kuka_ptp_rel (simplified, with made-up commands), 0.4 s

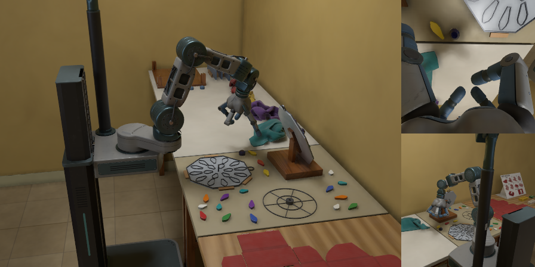R joints 40 -48 15 109 -33 58 -102, 495 49 123, -13 27 -95, -72 63 28, 127, tips 0 -126 136, 21 0 125, 0 21 125, -21 0 125. Torso joints 576. Base. Camera 22 -1645 884, 17 89 -42, 98 -19 0

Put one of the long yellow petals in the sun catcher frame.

GRIP(133.3)
SET_thumb({thumb_x 0.0, thumb_y 11.4, thumb_z 8.9})
SET_index({index_x 32.5, index_y 0.0, index_z 24.7})
SET_middle({middle_x 0.0, middle_y 22.3, middle_z 22.8})
SET_ring({ring_x -32.5, ring_y 0.0, ring_z 24.7})
